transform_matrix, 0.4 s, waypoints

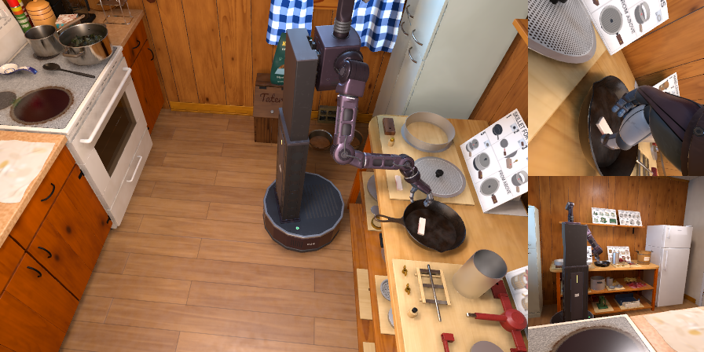R 352 -488 83, -9 -38 -92, 93 -37 7, 40, tips 12 13 105, 18 66 105, 3 66 105, -10 66 102, -23 67 92. Base. Camera -433 -1298 1352, 9 63 -77, 99 -13 0
matrix: 0.366 0.927 -0.087 0.352 0.846 -0.370 -0.385 -0.488 -0.389 0.067 -0.919 0.083; gripper: 0.040; thumb: 0.012 0.013 0.105; index: 0.018 0.066 0.105; middle: 0.003 0.066 0.105; ring: -0.010 0.066 0.102; little: -0.023 0.067 0.092
base: 0.000 0.000 0.000

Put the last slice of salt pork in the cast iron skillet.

matrix: 0.198 0.980 -0.016 0.346 0.893 -0.187 -0.409 -0.328 -0.404 0.066 -0.913 0.071; gripper: 0.041; thumb: 0.012 0.012 0.105; ring: -0.010 0.065 0.102
